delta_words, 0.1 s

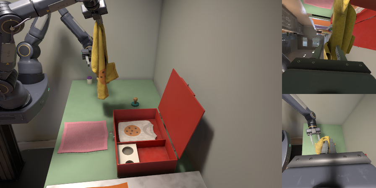R -194 219 1072, 11 69 72, 95 -28 12, 3. L -252 482 1136, 32 30 -90, 94 0 34, 46. Base. Camera 815, 4 51 86, 100 -7 0

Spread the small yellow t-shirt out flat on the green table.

R right 0 open 2 L right 7 near 24 tipaway 0 B500500500
